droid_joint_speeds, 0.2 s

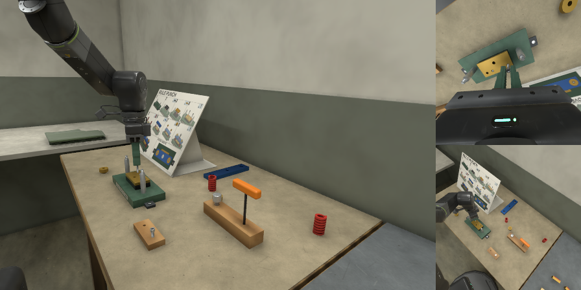R joints -59 44 81 0 56 -116, 390 421 81, 0 0 -100, 9 100 0, 9. Torso joints 485. Base. Camera 330 -331 342, 38 88 -28, 92 -39 2

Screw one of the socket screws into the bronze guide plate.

[-0.01, 0.05, 0.08, -0.01, -0.19, 0.01, 1.00, 0.000, 0.000, 0.000, 0.00]
